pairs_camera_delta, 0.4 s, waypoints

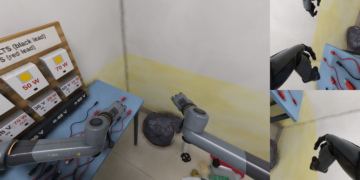R 256 78 661, 48 19 86, -49 -75 44, 12, tips 17 26 107, 26 66 109, 6 44 74, -13 40 67. L -106 111 627, -30 11 95, -74 60 -31, 12, tips 17 -26 108, 26 -66 109, 6 -44 75, -13 -40 67. Base. Camera 671, 0 -69 -72

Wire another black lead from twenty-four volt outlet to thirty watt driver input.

R: position x=+0 y=+1 z=-3 rotation rx=+0.2 ry=+0.0 rz=+0.0 thumb thumb_x=+0 thumb_y=+0 thumb_z=+0 index index_x=+0 index_y=+0 index_z=+0 middle middle_x=+0 middle_y=+0 middle_z=+0 ring ring_x=+0 ring_y=+0 ring_z=+0 | L: position x=+0 y=+1 z=-3 rotation rx=+0.2 ry=+0.0 rz=+0.0 grip=-1 thumb thumb_x=+0 thumb_y=+1 thumb_z=+0 index index_x=+0 index_y=-1 index_z=+0 middle middle_x=+0 middle_y=+0 middle_z=+0 ring ring_x=+0 ring_y=+0 ring_z=-1 | base forward=+45 left=+0 turn_left=-0.2
